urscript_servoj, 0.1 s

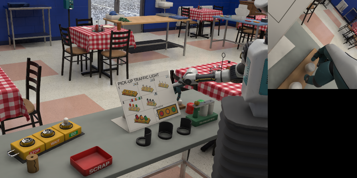R joints -4 54 73 42 -40 23, 410 -644 49, 0 0 -100, 87 -49 0, 28, tips 15 17 125, 15 76 125, 6 43 74, -10 41 66, -22 39 60. Torso joints 450. Base. Camera 358 1282 854, 16 -92 -37, -98 -19 4
servoj([-0.0668, 0.9398, 1.2723, 0.7389, -0.6988, 0.3978])
rq_move(182)
set_thumb([0.015, 0.017, 0.125])
set_index([0.015, 0.076, 0.125])
set_middle([0.006, 0.043, 0.074])
set_ring([-0.010, 0.041, 0.066])
set_little([-0.022, 0.039, 0.060])
set_torso([0.450])
set_base([0.000, 0.000, 0.0000])

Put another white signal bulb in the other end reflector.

servoj([-0.0710, 0.9417, 1.2754, 0.7367, -0.6934, 0.4041])
rq_move(188)
set_thumb([0.015, 0.023, 0.125])
set_index([0.015, 0.071, 0.125])
set_middle([0.006, 0.044, 0.073])
set_ring([-0.010, 0.040, 0.065])
set_little([-0.021, 0.039, 0.060])
set_base([0.000, 0.000, -0.0002])
